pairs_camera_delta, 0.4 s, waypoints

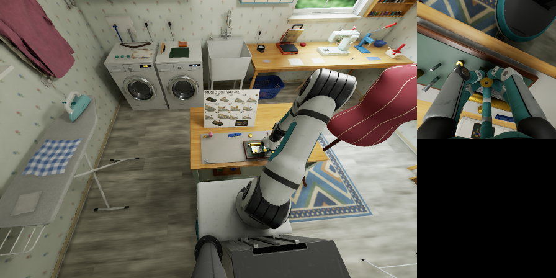R 403 77 985, 0 54 84, -89 -38 24, 21, tips 0 -18 146, 17 -7 147, 11 15 146, -10 15 146, -17 -7 147. Base. Camera 941, 1 -54 -84

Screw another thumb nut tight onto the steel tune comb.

position x=+0 y=+0 z=+1 rotation rx=-0.2 ry=+26.4 rz=+41.4 grip=-15 thumb thumb_x=+0 thumb_y=+2 thumb_z=-1 index index_x=-4 index_y=+6 index_z=-3 middle middle_x=-3 middle_y=-2 middle_z=-2 ring ring_x=-1 ring_y=-5 ring_z=-2 little little_x=+5 little_y=+2 little_z=-3 | base forward=+0 left=+0 turn_left=+0.0
